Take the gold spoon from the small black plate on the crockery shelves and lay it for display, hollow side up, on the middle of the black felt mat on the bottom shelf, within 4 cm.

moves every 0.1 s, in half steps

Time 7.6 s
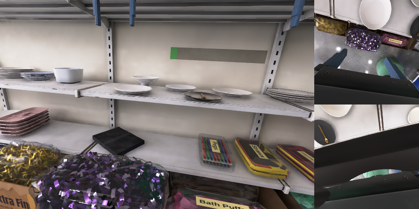C516 R616470366500600500599500483110e735428326 L464472385500600500598500483110e410433272

R501498499 L501496499500500500460
L516504498503500500460
L538518498510500499460
L561532501516500498460
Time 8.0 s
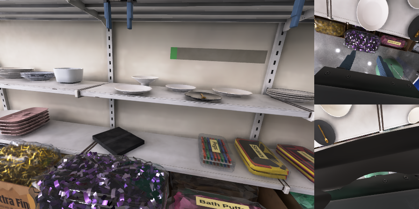C516 R616470366500600500599500483110e735428326 L470475385501600504598500483052e410433272

L579540505520500497469
L589544509521502496500
L592548512521502496500
L592546515521502496500
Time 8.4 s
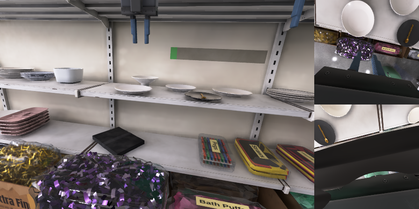C516 R616470366500600500599500483110e735428326 L488486388503598520598500482031e411438276

L592546518521502496500
L595546521524502496500
L593544522524502496500
L595546523523502494500
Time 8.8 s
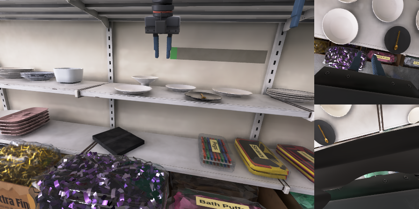C516 R616470366500600500599500483110e735428326 L509497393507593536598500481031e415449283

L592546526523500494500
L595546526524500496500e537572551
L593544525524500496500e541572549
L592544523524500496500
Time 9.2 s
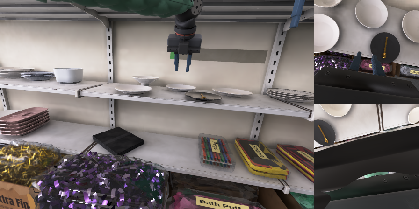C516 R616470366500600500599500483110e735428326 L529507399510585551598500481031e422464293

L591544522524500496500
L589544518524500496500
L585540516524498496500
L572534512521498496500
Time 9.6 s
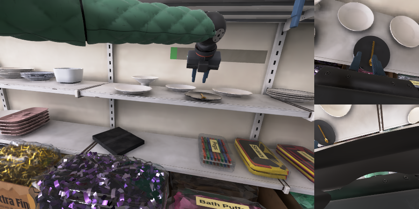C516 R616470366500600500599500483110e735428327 L548517403512575565598500482031e433481301

L557526508517498497500
L537516503510498499500
L517506500506500500500
L506498500503500500500
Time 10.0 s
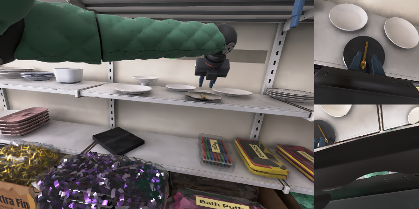C516 R616470366500600500599500483110e735428327 L554521404513570570598500482031e439489303

hold
hold
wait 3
L500494497
hold
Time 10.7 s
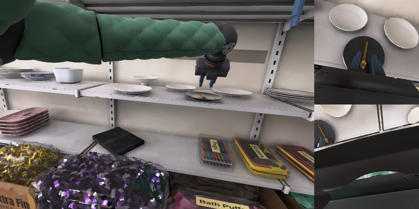C516 R616470366500600500599500483110e735428327 L554520404513570570598500482031e439489303

hold
L501498499
L503510511
L504524524
L503534525
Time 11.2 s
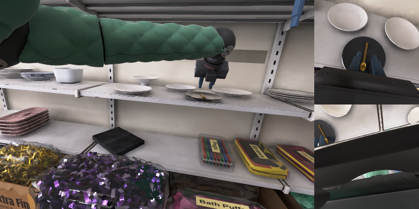C516 R616470366500600500599500483110e735428327 L555523407513570570598500482031e440491303

L503538520
L503534511e513516504
R501496496 L501528501e509510503
L501514499
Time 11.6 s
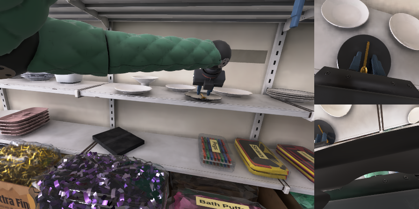C516 R616470366500600500599500483110e735428327 L555531410512570570598500482031e442494304

L501504499
hold
hold
L501496499500500500469
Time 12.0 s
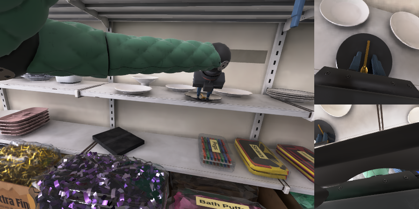C516 R616470366500600500599500483110e735428327 L555532410513570570598500482031e442494303

hold
hold
hold
hold
hold
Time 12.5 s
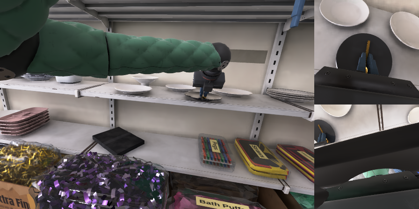C516 R616470366500600500599500483110e735428327 L555532410513570570598500482007e442494303

L500480494
L498462484
L496454467
L493458453
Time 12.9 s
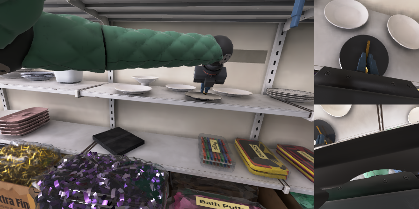C516 R616470366500600500599500483110e735428327 L554526406513570570598500482007e440492303

L491470449
L494480452
L497490472
hold
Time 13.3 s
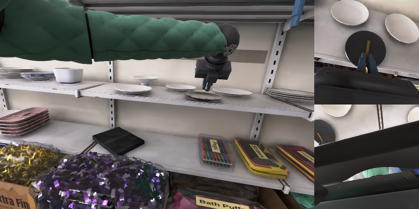C516 R616470366500600500599500483110e735428327 L553522398513570570598500482007e436488299

hold
hold
L490490468
L476486437500498500500e470470470
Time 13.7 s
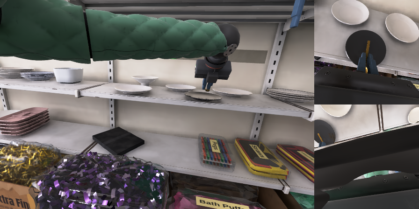C516 R616470366500600500599500483110e735428327 L552522395512571570598500482007e434487297

L463492415496496501500e457458458
L456508408493494501500e457456452
R501498499 L449538427487494501500
L443568449483494503500
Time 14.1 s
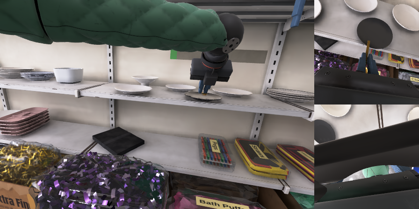C516 R616469366500600500598500483110e735428326 L542525378509574567599500486007e424477287

L442588479483494503500
R501498499 L443592503486498503500
L445590519487502501500
L444588526490504501500
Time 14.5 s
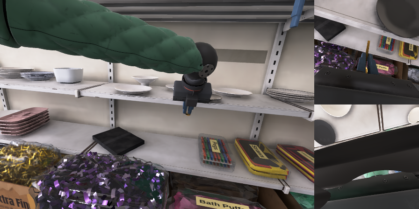C516 R616470366500600500599500483110e735428327 L530545377507581558599500488007e421475281

L439582533493506501500
L437580536496506501500
L435574540497508500500e501502501
L435570543500508500500e503502506
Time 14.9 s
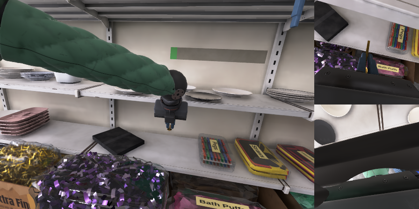C516 R616470366500600500599500483110e735428326 L516564385509584554598500483007e420474280

L430564546500508500500e506508506
L430562546500508500500e507514507
L425558550503508500500
L424552551506508500500
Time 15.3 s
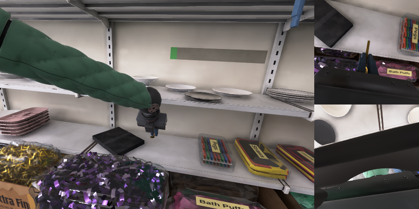C516 R616470366500600500599500483110e735428326 L501578396513583554597500477007e420475280

L418548554506506500500
L423542556506504500500
L421538560507502499500
L421536563507502499500
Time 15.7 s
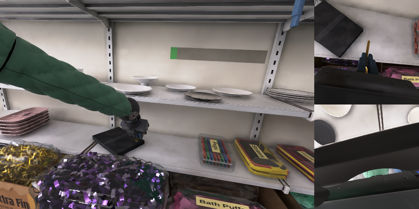C516 R616470366500600500599500483110e735428326 L483589409516581557596500473007e423478283

L420532564507500499500
L421528568510498499500
L424526571510494499500e534524548
L425524573510492499500
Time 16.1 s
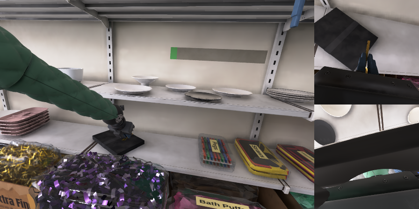C516 R616470366500600500599500483110e735428326 L466597425517577562597500474007e427481291

L430524577510490499500
L433528580510488499500
L445532578508486500500
L457534572508486500500
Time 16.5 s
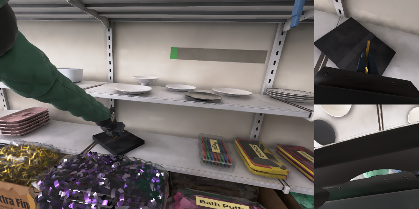C516 R616470366500600500599500483110e735428326 L451604443513572568598500482007e438489302

L473538555506488500500
L487538533
L499524516501496501500
L503508503
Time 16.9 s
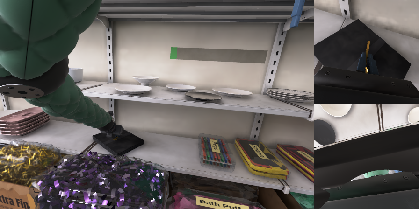C516 R616470366500600500599500483110e735428326 L447612451509570571599500487007e451501308

hold
hold
hold
L504498499
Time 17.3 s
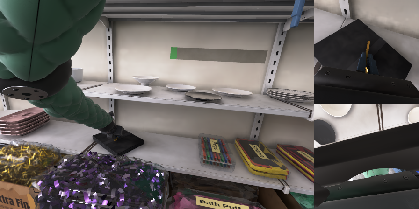C516 R616470366500600500599500483110e735428326 L447612452509570571599500488007e451502308

L503502497500500500524
hold
L503494497
hold
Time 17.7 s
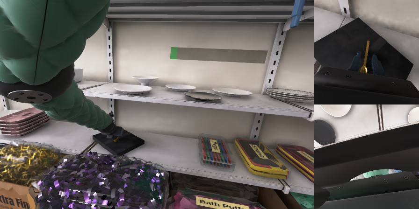C516 R616470366500600500599500483110e735428326 L447613452509570571599500487031e452503308

L503490497
L506476491500502500500
L508460480
L518448462497506500500e448442488
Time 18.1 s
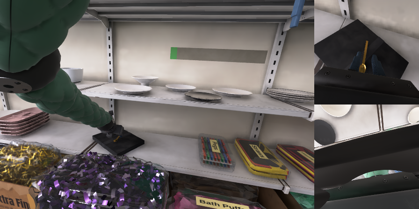C516 R616470366500600500599500483110e735428326 L448609449510570570599500486031e448499306

L532444445493510501500e439430482
L546448428493512501500e440432472
L560456419490514501500
L566464419490512501500
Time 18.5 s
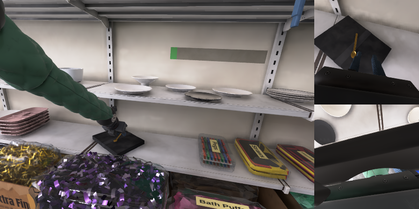C516 R616470366500600500599500483110e735428326 L457599434515575565597500477031e433483300

L569468425490510501500
L560474436493508501500
L549478450494506500500
L528488472
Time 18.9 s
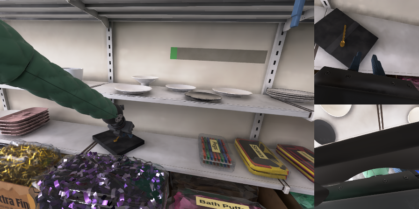C516 R616470366500600500599500483110e735428326 L468595422517578561596500473031e427478291

L513492490
L503496497
hold
hold
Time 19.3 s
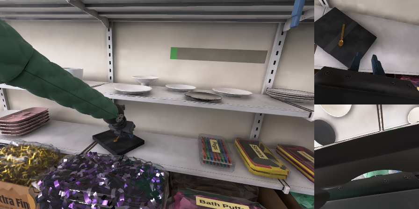C516 R616470366500600500599500483110e735428326 L469595422518578560596499473031e426478291

hold
hold
hold
hold
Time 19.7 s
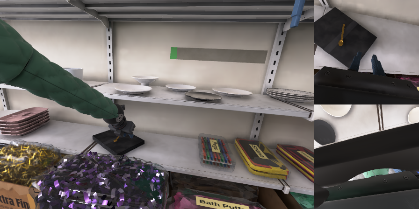C516 R616470366500600500599500483110e735428326 L469595422518578560596499473031e426478291

hold
hold
hold
hold
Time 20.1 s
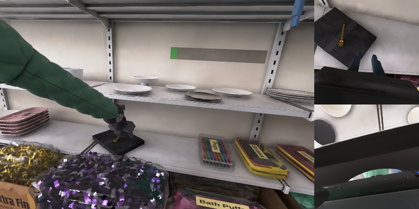C516 R616470366500600500599500483110e735428326 L469595422518578560596499473031e426478291

done
